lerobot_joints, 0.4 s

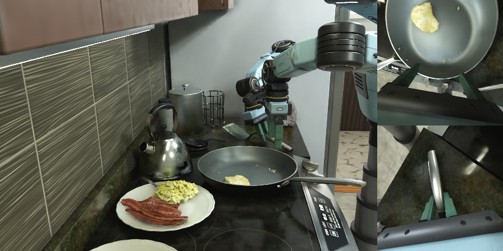R joints 87 30 -106 93 -73 76 -81, 396 -114 25, -32 11 -94, 63 77 -13, 20. L joints 112 40 -117 119 98 -73 80, 382 172 122, 1 4 -100, 11 -99 -4, 98. Torso joints 352. Camera 467 1276 517, 15 -94 -30, -99 -15 -4
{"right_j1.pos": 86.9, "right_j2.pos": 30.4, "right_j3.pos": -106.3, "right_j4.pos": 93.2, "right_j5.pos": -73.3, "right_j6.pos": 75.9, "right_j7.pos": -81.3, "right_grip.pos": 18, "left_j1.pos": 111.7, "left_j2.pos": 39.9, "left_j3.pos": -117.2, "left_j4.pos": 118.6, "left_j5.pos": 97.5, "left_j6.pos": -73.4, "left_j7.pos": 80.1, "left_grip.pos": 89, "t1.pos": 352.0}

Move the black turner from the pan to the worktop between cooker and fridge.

{"right_j1.pos": 87.0, "right_j2.pos": 30.4, "right_j3.pos": -106.3, "right_j4.pos": 93.2, "right_j5.pos": -73.4, "right_j6.pos": 75.9, "right_j7.pos": -81.2, "right_grip.pos": 1, "left_j1.pos": 110.2, "left_j2.pos": 42.5, "left_j3.pos": -120.3, "left_j4.pos": 110.7, "left_j5.pos": 95.2, "left_j6.pos": -71.6, "left_j7.pos": 86.7, "left_grip.pos": 89, "t1.pos": 351.9}
